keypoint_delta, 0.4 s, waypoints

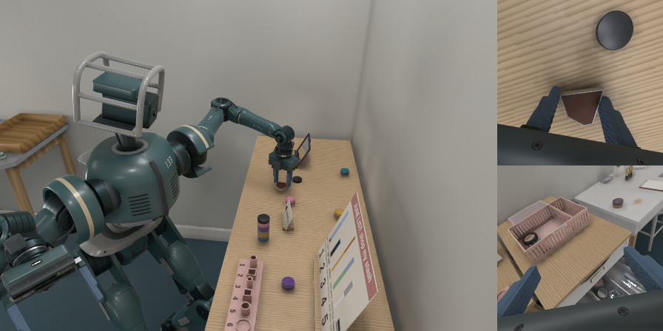R -329 559 439, 64 46 -61, -69 0 -72, 110. L 132 801 1267, 0 100 0, 78 0 -63, 50. Base. Camera 831, 0 50 87, 100 1 0

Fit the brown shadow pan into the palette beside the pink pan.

L500487500497499502504499496
